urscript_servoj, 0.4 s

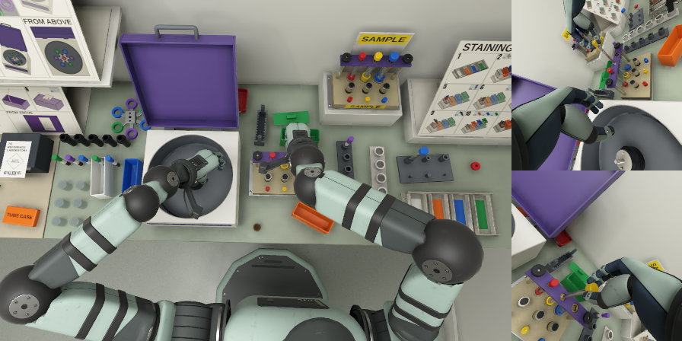R joints 148 1 53 102 50 -14 8, 501 3 235, -1 1 -100, 100 2 -1, 13, tips 12 26 105, 20 50 106, 5 53 106, -8 35 49. L joints 162 56 35 128 41 -16 -56, 427 202 213, 0 -2 -100, -78 63 -1, 34, tips 13 -16 104, 20 -63 105, 5 -63 106, -8 -34 55. Torso joints 667. Base. Camera 228 81 1036, 25 1 -97, 4 -100 0
servoj([2.5841, 0.0227, 0.9315, 1.7793, 0.8718, -0.2418, 0.1451]) # right
rq_move(215) # right
set_thumb([0.012, 0.026, 0.105]) # right
set_index([0.020, 0.050, 0.106]) # right
set_middle([0.005, 0.053, 0.106]) # right
set_ring([-0.008, 0.035, 0.049]) # right
servoj([2.8233, 0.9861, 0.6116, 2.2338, 0.7217, -0.2768, -0.9797]) # left
rq_move(147) # left
set_thumb([0.013, -0.016, 0.104]) # left
set_index([0.020, -0.063, 0.105]) # left
set_middle([0.005, -0.063, 0.106]) # left
set_ring([-0.008, -0.034, 0.055]) # left
set_torso([0.667])
set_base([0.000, 0.000, 0.0000])

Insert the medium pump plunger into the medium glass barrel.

servoj([2.5736, 0.0358, 0.9293, 1.8065, 0.8616, -0.2104, 0.1615]) # right
rq_move(255) # right
set_thumb([0.013, 0.035, 0.103]) # right
set_index([0.020, 0.046, 0.104]) # right
set_middle([0.005, 0.049, 0.104]) # right
servoj([2.8227, 0.9852, 0.6119, 2.2335, 0.7213, -0.2767, -0.9792]) # left
rq_move(146) # left
set_thumb([0.013, -0.016, 0.105]) # left
set_middle([0.005, -0.063, 0.105]) # left
set_base([0.000, 0.000, 0.0001])
